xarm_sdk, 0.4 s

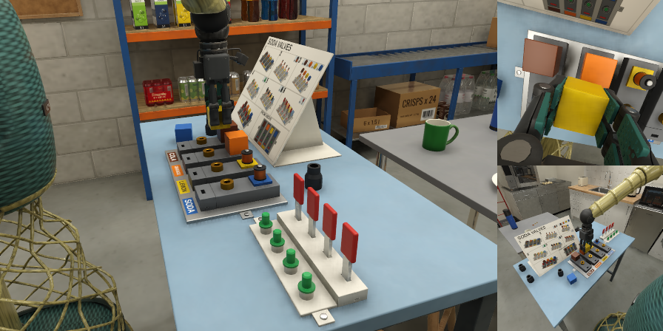R 603 -114 131, 0 0 -100, -3 -100 0, 47. Base. Camera 445 -998 405, 23 88 -42, 96 -27 -4
arm.set_servo_cartesian([602.6, -113.9, 131.0, -180.0, -0.2, -1.5])
arm.set_gripper_position(357)
base.move(0.0, 0.0, 0.0)

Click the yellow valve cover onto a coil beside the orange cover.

arm.set_servo_cartesian([635.3, -204.1, 126.5, -180.5, -0.2, 1.7])
arm.set_gripper_position(282)
